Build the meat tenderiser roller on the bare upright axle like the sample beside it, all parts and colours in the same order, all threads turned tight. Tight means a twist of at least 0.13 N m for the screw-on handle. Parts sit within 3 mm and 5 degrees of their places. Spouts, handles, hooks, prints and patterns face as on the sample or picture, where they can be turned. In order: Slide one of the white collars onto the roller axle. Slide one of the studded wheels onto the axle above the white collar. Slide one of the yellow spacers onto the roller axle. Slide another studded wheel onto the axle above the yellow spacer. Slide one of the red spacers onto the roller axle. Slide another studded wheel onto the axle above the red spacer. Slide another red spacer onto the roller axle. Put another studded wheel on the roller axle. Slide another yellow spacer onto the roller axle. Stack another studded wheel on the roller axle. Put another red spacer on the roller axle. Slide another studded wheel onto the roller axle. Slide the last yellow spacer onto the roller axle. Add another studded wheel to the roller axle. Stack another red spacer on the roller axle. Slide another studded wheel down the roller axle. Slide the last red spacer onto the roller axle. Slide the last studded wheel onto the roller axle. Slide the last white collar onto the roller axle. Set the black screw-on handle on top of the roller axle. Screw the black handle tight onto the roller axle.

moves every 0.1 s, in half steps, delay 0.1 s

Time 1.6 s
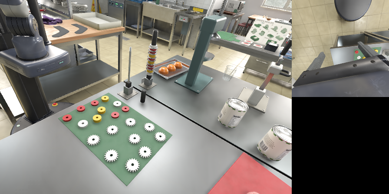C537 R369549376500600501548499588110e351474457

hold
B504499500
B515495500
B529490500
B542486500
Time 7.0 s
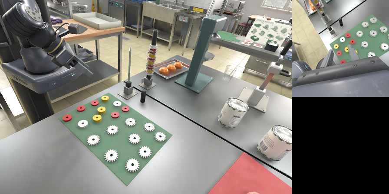C537 R457575389559575530545500411048e389475425

R546524538504528492500
R548528541502520493500
R536526530
R519520518
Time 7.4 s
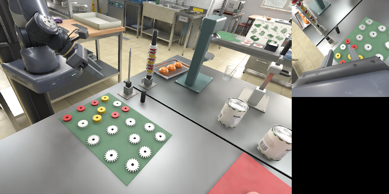C537 R467581397568571520528500404048e392475427

R506510508500500500500
hold
hold
hold
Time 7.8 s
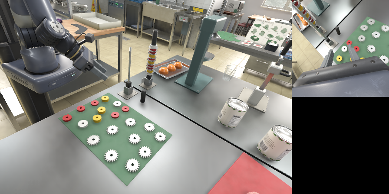C537 R469583398568571519528500404048e393475426

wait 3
R507512499
R516528500
R524552501
R530572502
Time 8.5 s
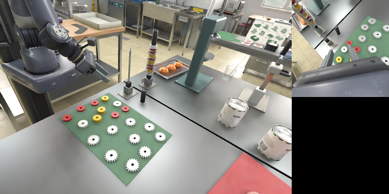C537 R473591399568571520528500404048e399478421

R535584505
R537586509
R533578509
R526564507
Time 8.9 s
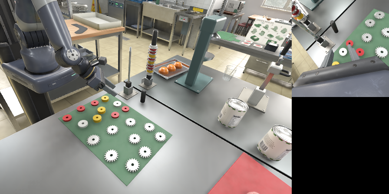C537 R481609400568571520528500404048e415487410

R515546506
R508528504
R501510502
hold
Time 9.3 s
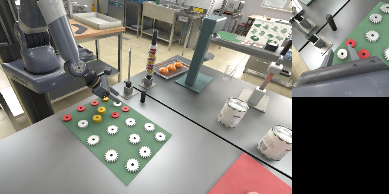C537 R483614401568571519527500404048e421492407

hold
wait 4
R500500500
R500502500
R500516500
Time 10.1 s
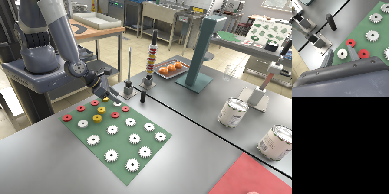C537 R483614401568571519527500404048e421493407

R498530501
R498536501
R498530501
R500516500
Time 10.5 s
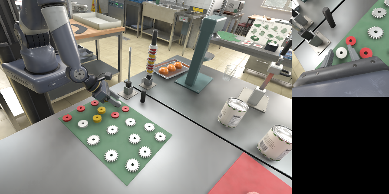C537 R483621401568571519527500404048e426498403

hold
R497500500
R497498500500500500486
hold
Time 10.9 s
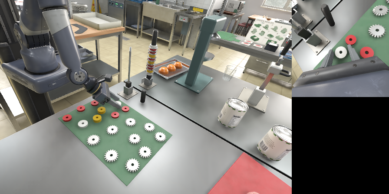C537 R483622401568571519527500404043e426498403

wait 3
R498500501500500500496
hold
hold
R498484501
R498464501
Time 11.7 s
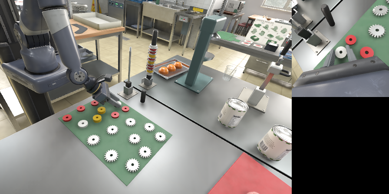C537 R483621401568571519527500404037e426497403

R500436510
R502416519
R501402527500496497500
R499400531502492499500
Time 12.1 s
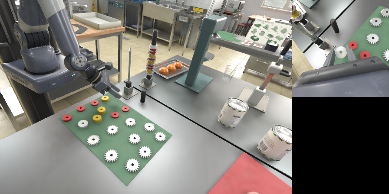C537 R483604405568571520528500404037e415486414

R495398532500492500500
R493398533500492500500
R493398533500492500500
R495398532500492500500
